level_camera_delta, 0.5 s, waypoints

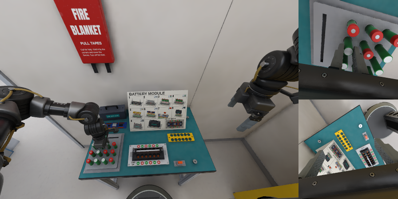R 344 338 253, 0 100 0, -25 0 -97, 110. L -264 659 270, 0 100 0, 6 0 -100, 20. Base. Head -2 45. Camera 714, 0 70 71, 100 0 0

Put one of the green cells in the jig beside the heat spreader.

R500500500 L507426501500500500491 B500500500
